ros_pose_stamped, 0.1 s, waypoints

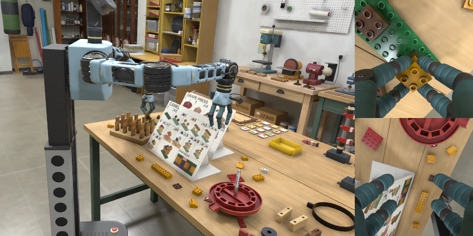R 572 -278 1101, 0 0 -100, -70 -72 0, 46, tips 19 -31 131, 19 31 131, -19 30 131, -19 -30 131. L 348 640 834, 0 0 -100, -88 48 0, 6, tips 19 12 131, 19 -10 130, -19 -12 130, -19 12 131. Base. Camera 189 -1369 1501, 18 93 -33, 98 -16 7
right_pose: {position: {x: 0.5725, y: -0.2778, z: 1.1005}, orientation: {x: -0.926, y: 0.377, z: 0.003, w: 0.001}}
right_gripper: {position: 0.0457}
right_thumb: {thumb_x: 0.0186, thumb_y: -0.0310, thumb_z: 0.1313}
right_index: {index_x: 0.0186, index_y: 0.0309, index_z: 0.1309}
right_middle: {middle_x: -0.0186, middle_y: 0.0302, middle_z: 0.1309}
right_ring: {ring_x: -0.0186, ring_y: -0.0302, ring_z: 0.1309}
left_pose: {position: {x: 0.3483, y: 0.6396, z: 0.8341}, orientation: {x: -0.508, y: 0.861, z: 0.001, w: 0.000}}
left_gripper: {position: 0.0057}
left_thumb: {thumb_x: 0.0185, thumb_y: 0.0115, thumb_z: 0.1307}
left_index: {index_x: 0.0186, index_y: -0.0103, index_z: 0.1304}
left_middle: {middle_x: -0.0186, middle_y: -0.0122, middle_z: 0.1304}
left_ring: {ring_x: -0.0186, ring_y: 0.0115, ring_z: 0.1308}
base: {forward: 0.0000, left: 0.0000, turn_left: 0.000}

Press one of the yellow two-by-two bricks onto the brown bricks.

right_pose: {position: {x: 0.5729, y: -0.2789, z: 1.1002}, orientation: {x: -0.926, y: 0.377, z: 0.003, w: 0.001}}
right_gripper: {position: 0.0458}
right_thumb: {thumb_x: 0.0186, thumb_y: -0.0311, thumb_z: 0.1313}
right_index: {index_x: 0.0186, index_y: 0.0311, index_z: 0.1306}
right_middle: {middle_x: -0.0186, middle_y: 0.0303, middle_z: 0.1309}
right_ring: {ring_x: -0.0186, ring_y: -0.0303, ring_z: 0.1309}
left_pose: {position: {x: 0.3487, y: 0.6402, z: 0.8279}, orientation: {x: -0.508, y: 0.861, z: 0.001, w: 0.001}}
left_gripper: {position: 0.0000}
left_thumb: {thumb_x: 0.0178, thumb_y: 0.0054, thumb_z: 0.1287}
left_index: {index_x: 0.0196, index_y: 0.0008, index_z: 0.1254}
left_middle: {middle_x: -0.0176, middle_y: 0.0018, middle_z: 0.1244}
left_ring: {ring_x: -0.0176, ring_y: -0.0040, ring_z: 0.1237}
base: {forward: -0.0001, left: -0.0002, turn_left: 0.000}
